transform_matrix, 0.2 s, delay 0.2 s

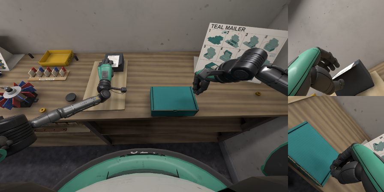R 372 -239 1037, -14 -2 -99, 97 18 -14, 0, tips 15 42 124, 21 51 126, 5 50 124, -12 51 121, -28 87 109. L 629 187 953, 87 2 -50, -50 -2 -87, 31, tips 15 -24 124, 21 -70 125, 4 -70 125, -13 -71 122, -27 -72 109. Base. Head -1 55. Camera 78 -1 1437, 57 -1 -82, -2 -100 0
right matrix: -0.179 0.974 -0.141 0.372 0.984 0.177 -0.024 -0.239 0.002 -0.143 -0.990 1.037; gripper: 0.000; thumb: 0.015 0.042 0.124; index: 0.021 0.051 0.126; middle: 0.005 0.050 0.124; ring: -0.012 0.051 0.121; little: -0.028 0.087 0.109
left matrix: 0.025 -0.496 0.868 0.629 -1.000 -0.017 0.019 0.187 0.005 -0.868 -0.497 0.953; gripper: 0.031; thumb: 0.015 -0.024 0.124; index: 0.021 -0.070 0.125; middle: 0.004 -0.070 0.125; ring: -0.013 -0.071 0.122; little: -0.027 -0.072 0.109
base: 0.000 0.000 0.000
head: -0.020 0.955

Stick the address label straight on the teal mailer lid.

right matrix: -0.179 0.974 -0.142 0.373 0.984 0.177 -0.023 -0.239 0.002 -0.144 -0.990 1.036; thumb: 0.016 0.044 0.123; index: 0.021 0.049 0.125; middle: 0.005 0.049 0.124; little: -0.028 0.088 0.109
left matrix: 0.026 -0.498 0.867 0.642 -1.000 -0.017 0.020 0.187 0.004 -0.867 -0.498 0.952; thumb: 0.015 -0.024 0.125; little: -0.027 -0.073 0.109
